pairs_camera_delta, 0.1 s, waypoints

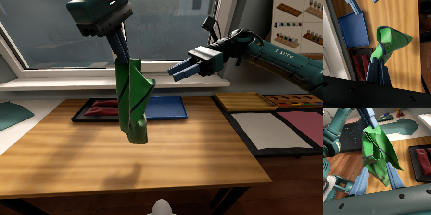R 39 -100 355, -90 43 0, -26 -55 79, 40. L -94 -126 302, 13 59 80, -37 78 -51, 2. Base. Head 0 35. Camera 456, 0 -81 -58

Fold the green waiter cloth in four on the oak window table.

R: position x=+1 y=-1 z=+0 | L: position x=+0 y=-2 z=+3 rotation rx=+0.0 ry=+3.4 rz=+2.4 grip=-1 | base forward=+0 left=+0 turn_left=+0.0
